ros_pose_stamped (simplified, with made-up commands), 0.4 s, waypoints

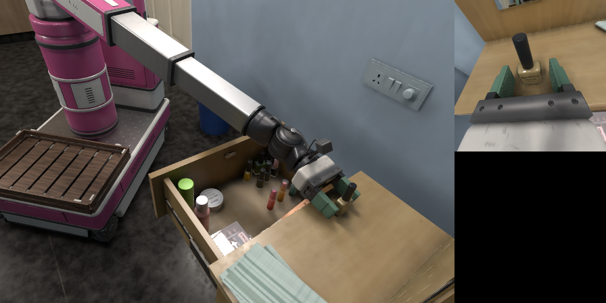R 541 1004 192, 69 70 -18, 71 -71 0, 64. Camera 962 799 664, -74 -9 -67, -18 98 7
pose: {position: {x: 0.5414, y: 1.0045, z: 0.1918}, orientation: {x: -0.710, y: -0.295, z: -0.591, w: 0.246}}
gripper: {position: 0.0636}

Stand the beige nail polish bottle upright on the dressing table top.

pose: {position: {x: 0.5302, y: 0.9934, z: 0.1971}, orientation: {x: -0.709, y: -0.295, z: -0.591, w: 0.246}}
gripper: {position: 0.0936}
